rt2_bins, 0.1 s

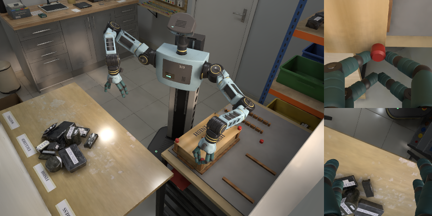R 364 -304 1006, 0 0 -100, 0 100 0, 112, tips 19 -66 131, 19 66 131, -19 66 131, -19 -66 131. L 575 322 921, 29 -14 -95, 39 92 -2, 17, tips 18 16 131, 19 -17 131, -19 -6 128, -19 6 128. Base. Camera 1281 399 1850, -70 -29 -65, -41 91 3

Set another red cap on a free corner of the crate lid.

0 128 128 128 128 128 128 0 128 128 128 128 128 128 128 128 128 128 128 128 128 128 133 128 128 128 204 128 130 128 128 126 128 128 126 128 128 130 128 128 128 128
